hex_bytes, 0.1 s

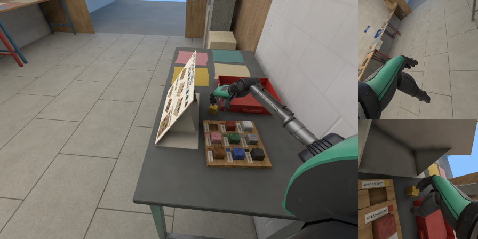R 204 507 628, 18 96 22, -69 -4 72, 54, tips 15 12 124, 23 81 126, 6 82 125, -10 40 66, -21 39 59. L -578 241 106, 0 100 0, 42 0 -91, 96, tips 15 12 123, 21 -106 124, 4 -106 125, -13 -107 122, -28 -104 102. Base. Head -25 42. Camera 593, 1 69 72, 100 -1 0

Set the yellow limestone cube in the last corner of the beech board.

7BE86C8417E47AF75F714800800800800800800800800800800800800800800800800800800800800800000800800800800800800800800800800800800800800800800800800800800
